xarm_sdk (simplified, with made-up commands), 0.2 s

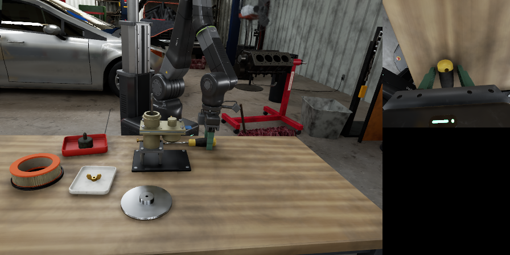R 379 -108 13, 0 0 -100, 70 -72 0, 52. Base. Camera 863 -846 439, -56 73 -39, 77 63 7
arm.set_servo_cartesian([379.5, -107.8, 12.8, 180.0, 0.1, 44.2])
arm.set_gripper_position(398)
base.move(0.0, 0.0, 0.0)

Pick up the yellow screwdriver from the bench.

arm.set_servo_cartesian([379.4, -107.9, 12.9, 179.9, 0.0, 44.2])
arm.set_gripper_position(360)
base.move(0.1, 0.1, 0.0)
